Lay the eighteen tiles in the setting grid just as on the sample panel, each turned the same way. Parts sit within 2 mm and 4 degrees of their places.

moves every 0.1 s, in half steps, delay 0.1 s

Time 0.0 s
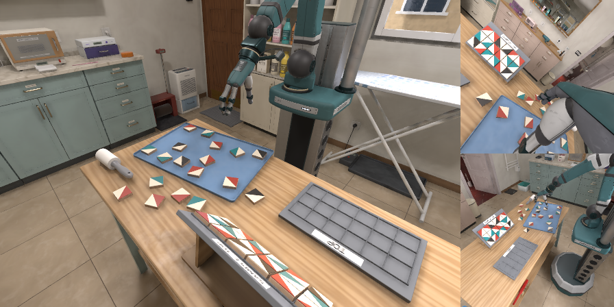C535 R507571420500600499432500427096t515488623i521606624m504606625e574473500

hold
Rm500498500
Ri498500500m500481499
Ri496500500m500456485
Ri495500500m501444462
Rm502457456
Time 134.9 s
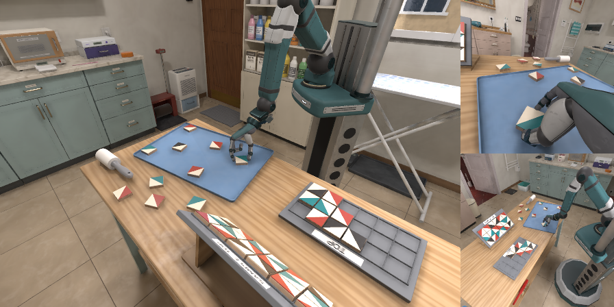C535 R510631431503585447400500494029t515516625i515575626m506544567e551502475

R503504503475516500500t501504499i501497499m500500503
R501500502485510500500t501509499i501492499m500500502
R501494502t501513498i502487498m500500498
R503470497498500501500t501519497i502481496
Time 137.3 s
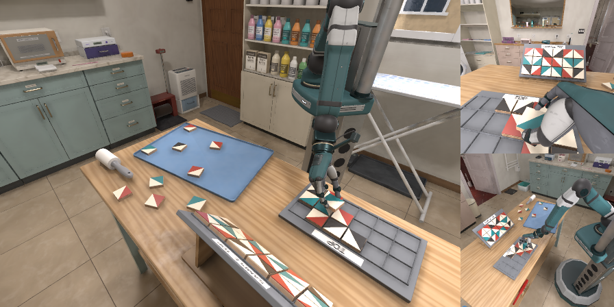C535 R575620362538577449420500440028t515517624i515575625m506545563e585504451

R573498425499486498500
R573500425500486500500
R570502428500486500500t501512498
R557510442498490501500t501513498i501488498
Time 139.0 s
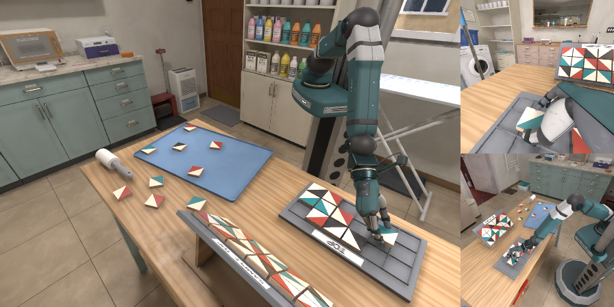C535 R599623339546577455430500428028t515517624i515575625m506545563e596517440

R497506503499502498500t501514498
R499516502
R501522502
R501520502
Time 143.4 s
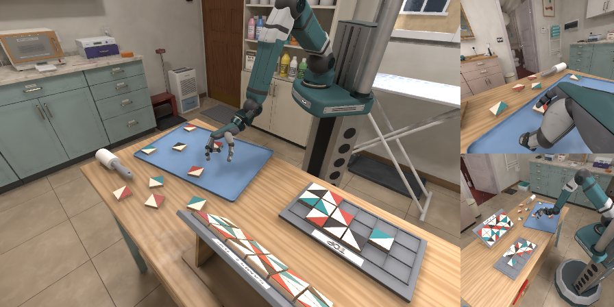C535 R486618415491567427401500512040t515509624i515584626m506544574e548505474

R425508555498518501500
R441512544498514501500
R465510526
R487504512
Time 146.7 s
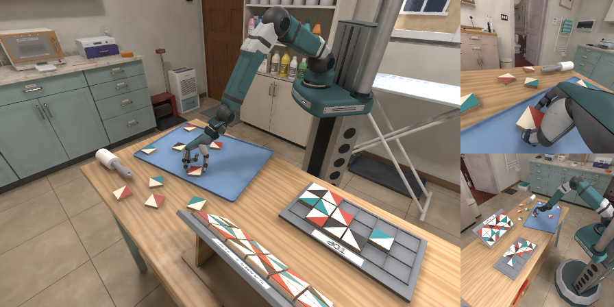C535 R466631413499585447400500503028t515517624i515575625m507544568e539518473

R514448492501496502500t502523495i503477494
R542446479501492502500t502523495m500500497
R569460463501486502500t502521496i502479496m500501498
R585480453499484502500t502520496i501480496m500501498
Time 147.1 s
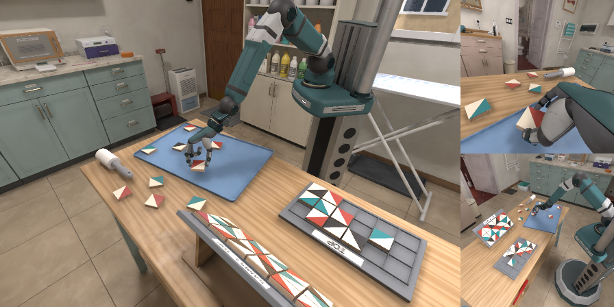C535 R472622410500585447400499498027t515518624i516575625m507544565e543511474

R593492451499482502500t502519496i501481496
R595498450499480502500t502517497i502483497
R594500449501480502500t501514498i502485498
R594500449501480502500t501513498i502487498
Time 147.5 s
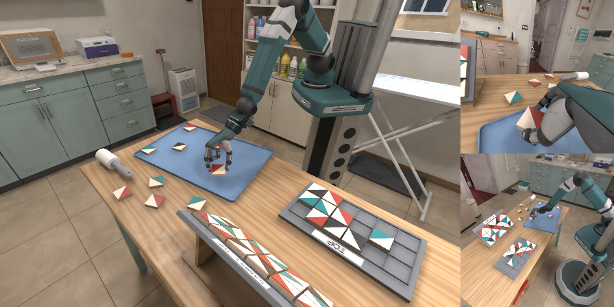C535 R491620400505585447401496485027t515518624i515575625m507545563e551506470

R594498447499480502500t501511499i502488498
R594500449499480502500t501510499i501490498
R594500449499480502500t501509499i501491498
R594500449499478502500
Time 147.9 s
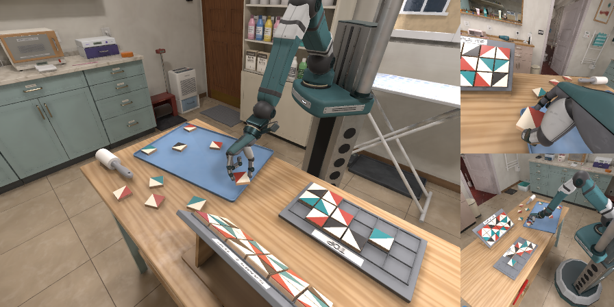C535 R513620388512585448405494469028t515517624i515575625m507545563e561504463

R596500448499478502500t501512498i501489498
R596500448499478502500t501516497i501486497
R594498449499478502500t501518497i501484497
R595498450499480502500i502483497
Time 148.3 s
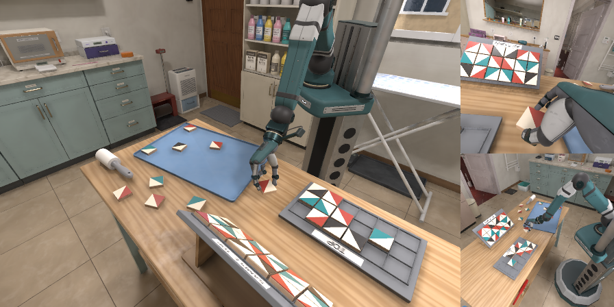C535 R530620379517585450411492456028t515517624i515575625m507545563e567503459

R595500450496480501500
R594500449496480501500t502516497i502484497
R596500448499478502500
R596500450499478502500t501515497i501485497
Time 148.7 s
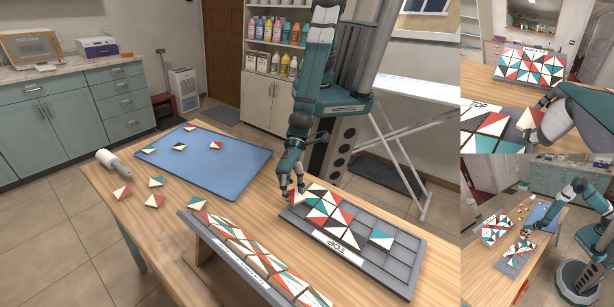C535 R550620368523584451419489443028t515517624i515575625m507545563e575504454

R595498450497480503500
R595498450496480501500t501514498i501486498
R595498450498480501500
R595500452498480501500
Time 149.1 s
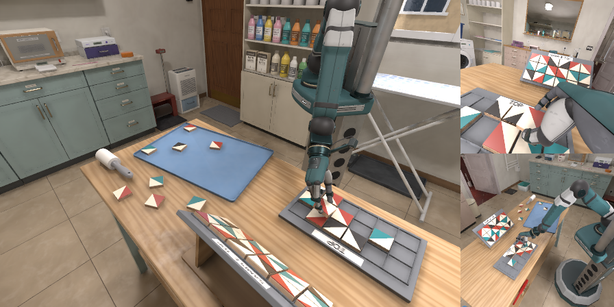C535 R572620357529584455430487430028t515517624i515575626m507545563e585507449

R591502453496482501500t501513498i502487498
R577512461496484501500t501512498i502488498
R556518471498488501500t501511498i501489498
R531512484t501510498i501490498
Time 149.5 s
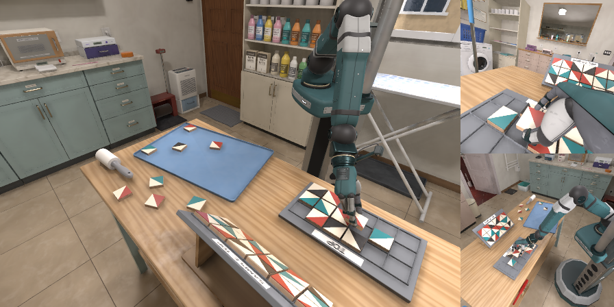C535 R588622348533584457438485423028t515517624i515575626m507545563e592512444

R513504495i501489498
R502500501t501513498i501488498
Rt501517497i501485497
Rt502518497i502484497
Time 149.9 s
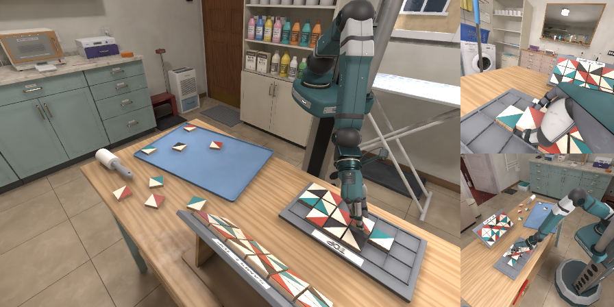C535 R589623347534584457439485422028t515517624i515575625m507545563e593512443

hold
Rt501517497
hold
hold
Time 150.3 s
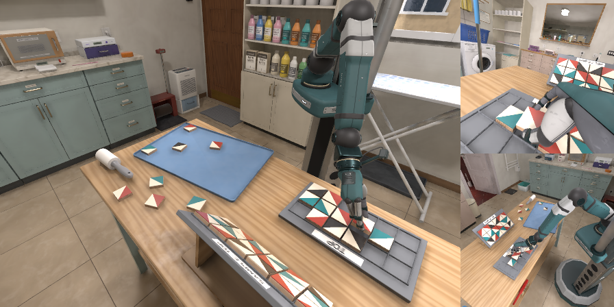C535 R589623347534584457439485423027t515518624i516575625m507545563e593512444

R501504504497502497500
R503508505494506493500
R503512503494504493500
R502514501
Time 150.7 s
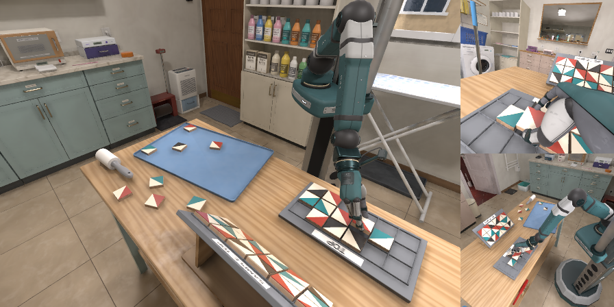C535 R590624348536581454436485424027t514518624i516575625m507545563e593514443

R500512500
R500510500
hold
Rt502513498i501487498
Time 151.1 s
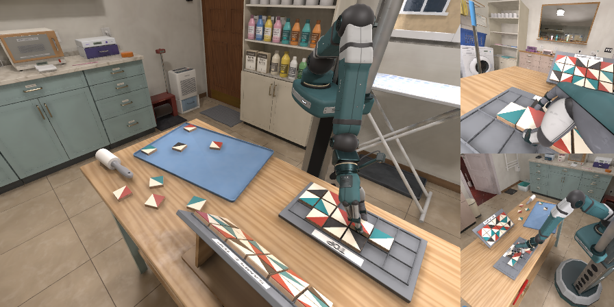C535 R590627348536581453436485425027t514518624i516575625m507545563e592515442

Rt501504500i500496500
Rt500499500i500501500
R498496501t499497500i500503500
Rt500495500i501505500
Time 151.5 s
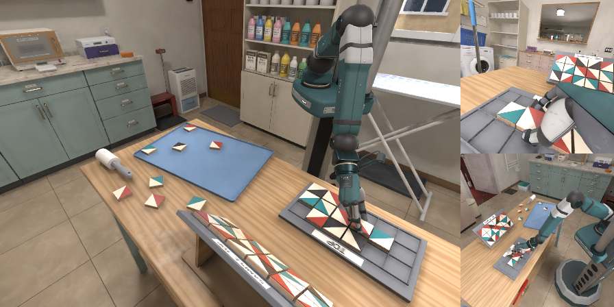C535 R590627348536581453436485425030t515516624i516577626m507545563e592515442

R501496502t500494500i500507500m500499505
Rt501496500i500505500m500498507
Ri499502500m500498508
Rm500500506
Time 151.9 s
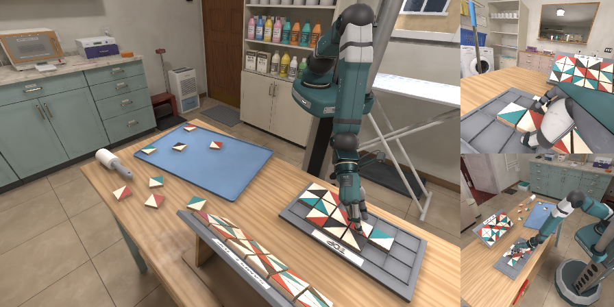C535 R590626348536581453436485425037t515511624i516583626m507543568e592515442

R498496501t500498500i499501500m500501504
R490474509500502500500
R481454522502504499500
R460456546502508499500
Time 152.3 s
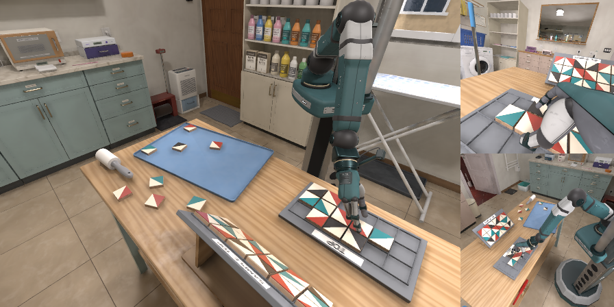C535 R588621350535581453435485425040t515509624i515584626m507544573e592510445

R441474567502512499500m500500501
R431490578501516498500
R430498580503516497500
R428500581504518499500
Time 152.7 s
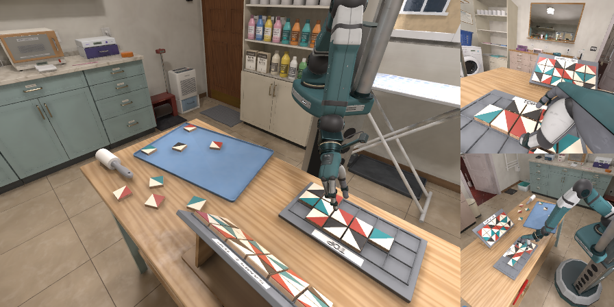C535 R575618366531581451427487433040t515509624i515584626m507544574e586502452

R428500581504518499500
R428500581504518499500
R428500581504520499500
R426500581503522497500
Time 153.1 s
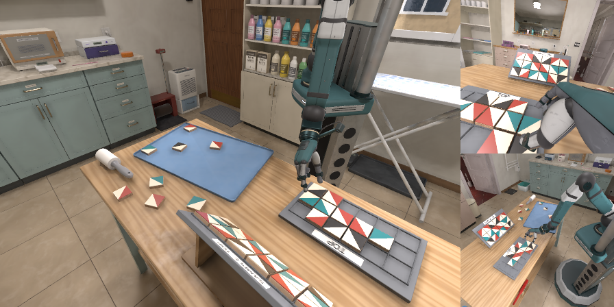C535 R562617380526582449420489441040t515509624i515584626m507544574e581499457

R426502581501522498500
R426500581502522499500
R427500583504522499500
R427500583503524497500
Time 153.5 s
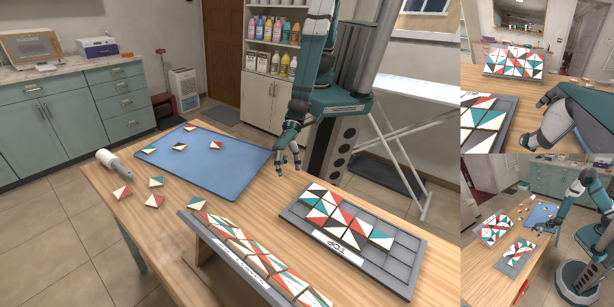C535 R546618398519582447411491455040t515509624i515584626m507544574e574495464

R426500581501524498500
R426500581502526499500
R427500583503526497500
R427500583503526497500
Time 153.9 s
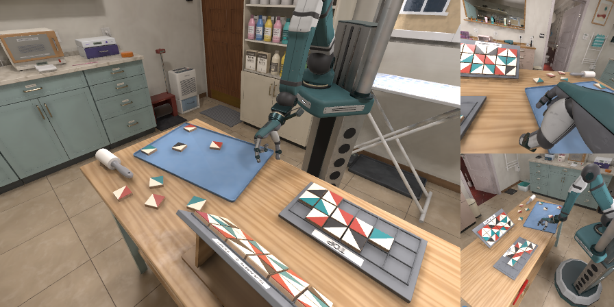C535 R531618415510583445404493472040t515509624i515584626m507544574e568493471

R424502582504526499500
R424502582502526499500
R425500584501528498500
R427500585501528498500
